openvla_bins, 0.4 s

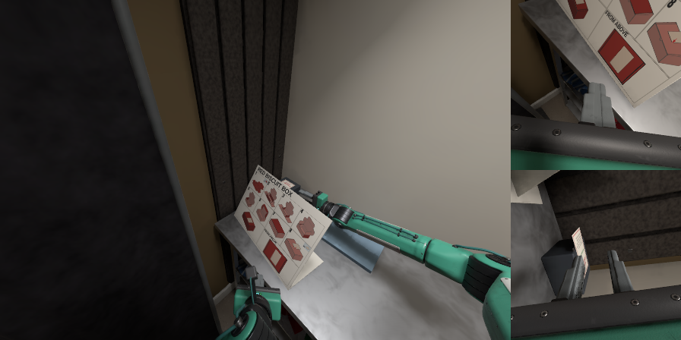R 226 125 835, -65 -33 69, -5 -88 -47, 30. L 13 333 517, 7 8 99, 100 5 -8, 0. Base. Camera 1539, 0 -85 -52

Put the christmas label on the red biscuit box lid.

97 138 177 128 137 134 70 128 128 128 128 128 128 0 128 128 128
